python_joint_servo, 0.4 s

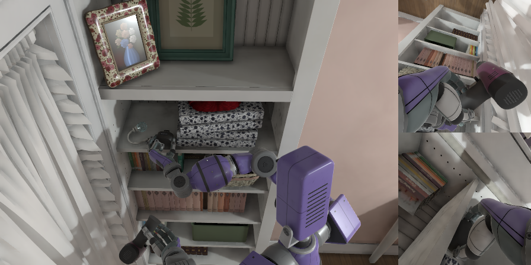R joints 138 -17 -118 65 -137 81 -172, 573 89 1473, 62 -76 18, 78 63 0, 53, tips 15 11 124, 24 79 126, 7 80 125, -10 43 56. L joints 78 120 -30 132 -60 51 44, 322 347 1429, 100 3 7, -8 49 87, 36, tips 15 -22 124, 23 -73 125, 5 -73 126, -12 -77 122. Torso joints 541. Camera -147 557 2285, 55 -50 -68, -68 -73 -1
right.servo_j([2.401, -0.288, -2.060, 1.140, -2.392, 1.412, -3.005])
right.gripper.move(0.053)
right.move_thumb(0.015, 0.011, 0.124)
right.move_index(0.024, 0.079, 0.126)
right.move_middle(0.007, 0.080, 0.125)
right.move_ring(-0.010, 0.043, 0.056)
left.servo_j([1.355, 2.091, -0.519, 2.309, -1.055, 0.894, 0.759])
left.gripper.move(0.036)
left.move_thumb(0.015, -0.022, 0.124)
left.move_index(0.023, -0.073, 0.125)
left.move_middle(0.005, -0.073, 0.126)
left.move_ring(-0.012, -0.077, 0.122)
torso.move(0.541)

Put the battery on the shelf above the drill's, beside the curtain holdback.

right.servo_j([2.393, -0.281, -2.047, 1.146, -2.408, 1.421, -3.009])
right.gripper.move(0.039)
right.move_thumb(0.019, 0.058, 0.109)
right.move_index(0.022, 0.054, 0.120)
right.move_middle(0.006, 0.056, 0.117)
left.servo_j([1.353, 2.092, -0.510, 2.310, -1.059, 0.897, 0.758])
left.gripper.move(0.021)
left.move_thumb(0.013, -0.063, 0.107)
left.move_index(0.021, -0.044, 0.115)
left.move_middle(0.004, -0.057, 0.120)
left.move_ring(-0.011, -0.069, 0.120)
